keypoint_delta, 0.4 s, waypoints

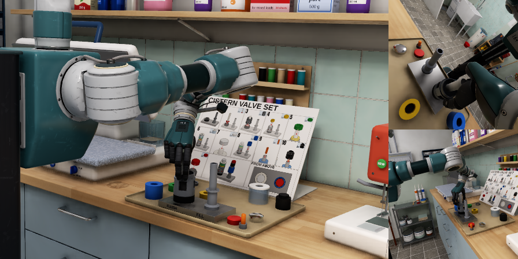R -10 362 1405, 0 100 1, -15 1 -99, 64, tips 14 6 124, 24 86 125, 7 86 125, -10 40 61, -22 40 55. Base. Camera 469, 1 17 99, 100 -4 0

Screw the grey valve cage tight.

R502500501432500472569498525t500501500i500500500m500500500r500500503l501500503 B500500500
